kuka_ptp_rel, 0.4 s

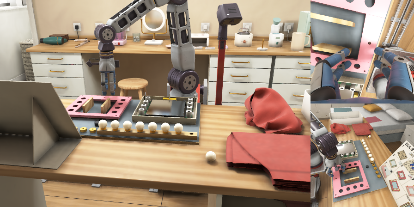R joints 54 2 119 1 59 113, 555 -320 877, 1 0 -100, -98 -21 -1, 59, tips 18 -38 146, 18 37 146, -18 38 146, -18 -38 146. Torso joints 180. Base. Camera 1786 86 1314, -92 -15 -37, -15 99 -2

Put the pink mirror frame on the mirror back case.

PTP_REL {A1 2.97, A2 3.19, A3 -0.83, A4 -0.44, A5 -1.90, A6 7.90}
GRIP(59.2)
